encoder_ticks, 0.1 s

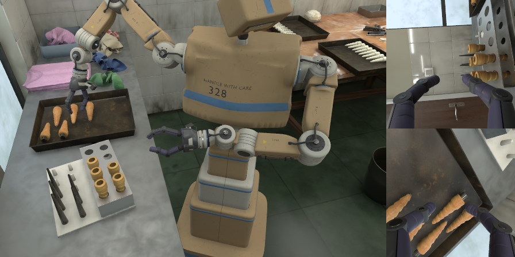R joints 33 136 -84 112 -15 17 98, 143 -672 121, 37 -13 -92, 91 -18 39, 49, tips 0 -33 146, 0 33 146. L joints 66 3 -91 97 5 -20 64, 371 -228 225, 29 -96 -6, 0 6 -100, 36, tips 0 27 146, 0 -26 146. Torso joints 494. Base. Camera 1025 70 863, -75 -19 -63, -24 97 0
2427,3599,1087,3318,1877,2245,3162,49,0,-33,146,0,33,146,2802,2086,1014,3148,2108,1824,2771,36,0,27,146,0,-26,146,494,0,0,2048

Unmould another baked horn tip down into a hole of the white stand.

2441,3601,1043,3257,1843,2317,3259,50,0,-33,146,0,33,146,2835,2076,985,3146,2125,1814,2722,36,0,27,146,0,-26,146,494,0,0,2048
